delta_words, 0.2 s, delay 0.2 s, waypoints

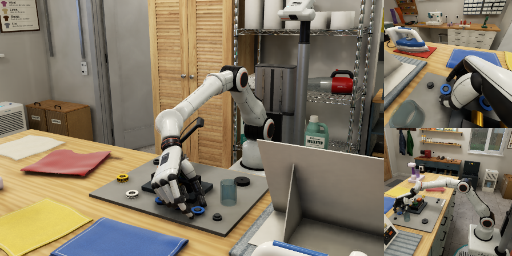R -1 543 1018, 51 82 -28, -48 0 -88, 31, tips 21 30 176, 22 103 178, 9 61 105, -14 57 94, -30 55 85. Base. Camera 578, -1 29 96, 100 2 0

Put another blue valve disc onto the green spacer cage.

R left 1 down 1 tipaway 0 close 9t500506500i500493500m500501500r500500499l500500500 B500499500
